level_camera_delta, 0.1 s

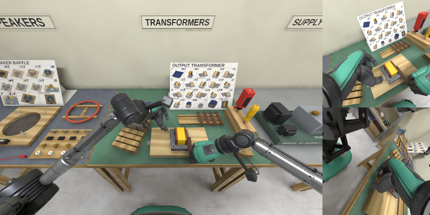R 158 533 211, -3 98 17, -99 -1 -14, 15, tips 15 26 124, 15 68 125, 6 44 74, -10 40 66, -21 39 59. L 19 380 304, 42 90 -5, -12 0 -99, 26, tips 15 -18 125, 15 -75 126, 6 -43 74, -10 -40 66, -22 -39 60. Base. Head 0 42. Camera 584, 0 70 72, 100 0 0

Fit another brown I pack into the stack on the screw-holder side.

R502500503500500499501t500500500i500500500m500500499r500500499l500500500 L500500500500500500499t500500500i500500500m500500500r500500500l500500500 B500500500
